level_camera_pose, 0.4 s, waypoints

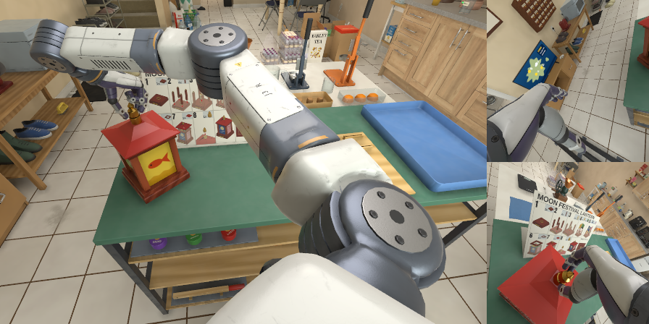R -308 350 567, 0 100 -1, 56 1 83, 30, tips 15 24 124, 24 69 125, 7 69 126, -10 40 58, -22 39 53. L -472 348 193, 0 100 0, 81 0 -58, 96, tips 15 12 123, 21 -106 124, 4 -106 125, -13 -107 122, -28 -104 102. Base. Head -54 44. Camera 621, 0 69 72, 100 0 0
R423587392500600499556501583030t500500500i500500500m500500500r500500500l500500500 L382587298500600500581500442096t500500500i500500500m500500500r500500500l500500500 B500500500 E500500

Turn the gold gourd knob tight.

R423588392500600500546500589035t500498500i499503500m500503500r500500504l501500505
